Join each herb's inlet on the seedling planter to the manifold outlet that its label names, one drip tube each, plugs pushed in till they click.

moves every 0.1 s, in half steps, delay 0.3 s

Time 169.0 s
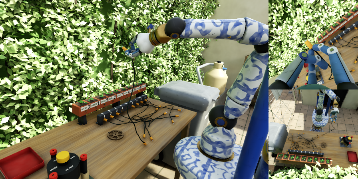C518 R494521452433544560554584498015t500529602i509501643m492498641e616500400

R512586568490510483500
R510586567488510485500
R510584567487510487500
R512584568486508488500
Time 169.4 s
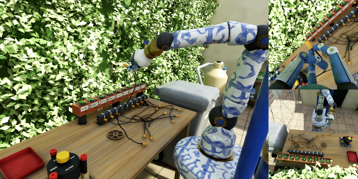C518 R497542466446558561566574489015t500529602i509501643m492498641e608498405

R512584568488508489500
R512586568487508491500
R512586568487506494500
R512584568486506496500
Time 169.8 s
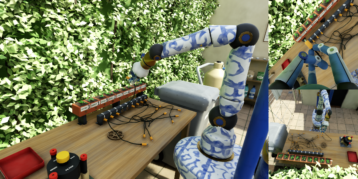C518 R499562481457569558572565477015t500529602i509501643m492498641e598497414

R513584567487506498500
R513586567488504499500
R512586568487504501500
R510586567488504504500
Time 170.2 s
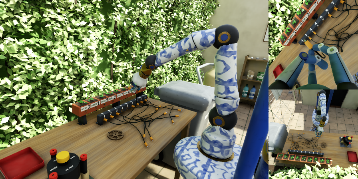C518 R502582496464577553575558467015t500529602i509501643m492498641e587499425

R507586565488504507500
R502588562489502509500
R494592559489500512500e487550595
R488592554490500515500e493558596
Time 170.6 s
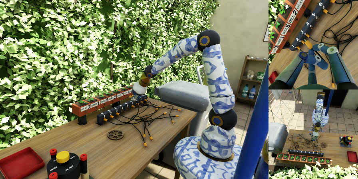C518 R504602511466582546573554459015t500529602i509501643m492498641e578504440

R481586543492498516500
R476578532494496513500
R476564525496496509500
R478548519497498508500
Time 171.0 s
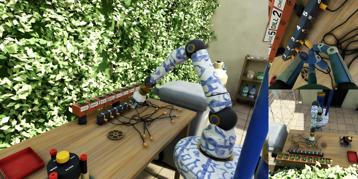C518 R503622524460583539568556453015t500529602i509501643m492498641e574516461

R486524510
hold
R498498499
hold
